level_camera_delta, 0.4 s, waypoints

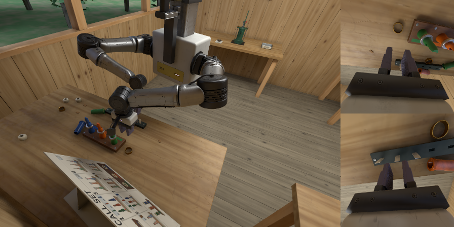R -160 616 685, -13 96 -24, -90 -1 44, 24. L -159 542 479, 0 100 0, -90 0 44, 24. Base. Camera 692, 4 67 74, 100 -6 0

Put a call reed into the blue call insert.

R497528501500500498500 L500500501 B500500500
